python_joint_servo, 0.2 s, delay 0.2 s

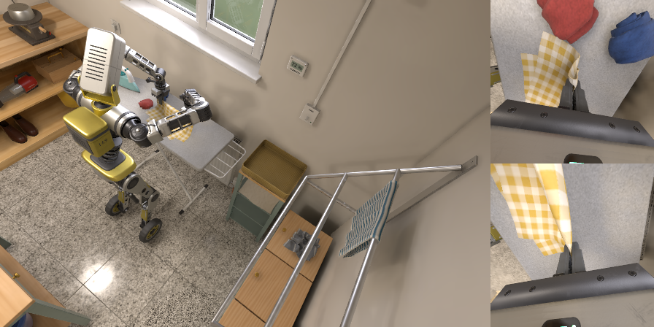R joints 108 31 -124 96 -73 66 -33, 453 -152 960, -5 0 -100, 100 -2 -5, 2. L joints 111 17 -129 91 -64 61 148, 455 82 961, -4 0 -100, 100 -2 -4, 3. Torso joints 462. Base. Camera -449 -926 2195, 56 20 -80, 55 -82 18
right.servo_j([1.889, 0.542, -2.171, 1.675, -1.272, 1.152, -0.581])
right.gripper.move(0.002)
left.servo_j([1.942, 0.294, -2.248, 1.585, -1.118, 1.058, 2.583])
left.gripper.move(0.003)
torso.move(0.462)
base.move(0.000, 0.000, 0.000)

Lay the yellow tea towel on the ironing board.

right.servo_j([1.803, 0.524, -2.171, 1.535, -1.257, 1.155, -0.692])
right.gripper.move(0.003)
left.servo_j([1.836, 0.216, -2.234, 1.405, -1.092, 1.088, 2.506])
